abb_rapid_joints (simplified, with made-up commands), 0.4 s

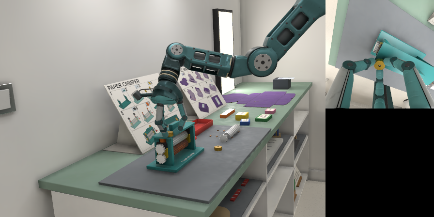R joints 3 36 70 35 -85 120, 606 36 996, 1 -1 -100, -50 -87 0, 23, tips 0 -21 152, 17 10 152, -16 9 151. Torso joints 812. Base. Camera 560 1089 1277, 6 -98 -19, -100 -4 -7
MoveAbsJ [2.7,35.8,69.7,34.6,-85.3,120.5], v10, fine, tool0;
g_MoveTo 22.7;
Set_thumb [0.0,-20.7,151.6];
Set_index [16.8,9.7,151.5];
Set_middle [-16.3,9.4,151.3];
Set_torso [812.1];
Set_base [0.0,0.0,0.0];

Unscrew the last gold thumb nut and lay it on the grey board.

MoveAbsJ [3.3,49.7,42.2,38.9,-103.4,77.0], v300, fine, tool0;
g_MoveTo 7.7;
Set_thumb [0.0,-15.9,149.5];
Set_index [10.8,6.2,149.0];
Set_middle [-10.6,5.8,148.7];
